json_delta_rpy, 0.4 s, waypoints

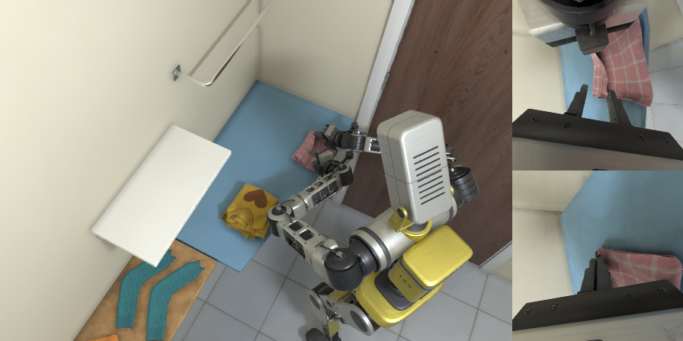R 589 -169 40, 81 16 -57, -48 -39 -79, 2. L 500 -76 63, 80 -9 -59, -58 6 -81, 36. Base. Camera -137 633 1554, 42 -29 -86, -57 -82 0

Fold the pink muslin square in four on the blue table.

{"right": {"position": {"x": -9.6, "y": -3.0, "z": 17.7}, "rotation": {"roll": 2.2, "pitch": 3.6, "yaw": -0.8}, "grip": 0.00}, "left": {"position": {"x": 0.0, "y": 0.1, "z": 0.0}}}
